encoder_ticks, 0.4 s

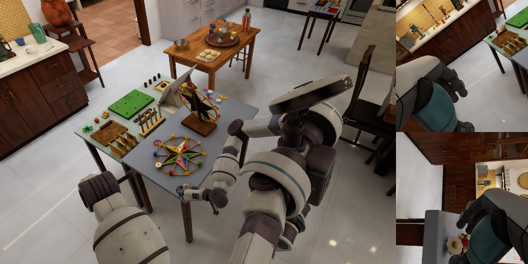R joints 63 10 -110 111 -22 -101 44, 466 156 842, 68 -44 -59, 63 76 17, 52, tips 22 21 153, 34 94 154, 9 94 154. L joints 77 108 -47 118 96 -66 15, 464 582 1334, 4 0 -100, -100 0 -4, 50, tips 21 -23 153, 34 -93 155, 9 -93 155. Torso joints 549. Base. Camera -61 690 2085, 44 -54 -71, -79 -62 -2
2759,2159,793,3307,1797,902,2548,52,22,21,153,34,94,154,9,94,154,2923,3279,1518,3386,3143,1297,2221,50,21,-23,153,34,-93,155,9,-93,155,549,0,0,2048

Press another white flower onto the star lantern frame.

2727,2179,822,3286,1770,938,2531,47,22,24,153,34,92,154,9,92,154,2922,3278,1517,3385,3142,1297,2221,51,21,-22,153,34,-93,155,9,-93,155,549,0,0,2048
